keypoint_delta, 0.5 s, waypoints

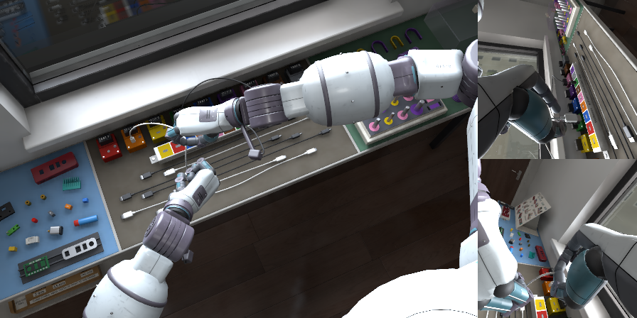R -133 1033 453, -34 94 2, -94 -34 8, 0, tips 24 49 134, 28 65 136, 9 56 79. L -132 1110 400, -38 67 63, -81 9 -58, 8, tips 21 -38 153, 23 -79 155, 9 -54 92. Base. Camera 1299, 0 93 37, 100 0 0

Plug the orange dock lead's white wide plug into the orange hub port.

R500500500t502511493i503489493m500500500 L497503505507499505495500496t500493500i501508500m500500500 B500500500
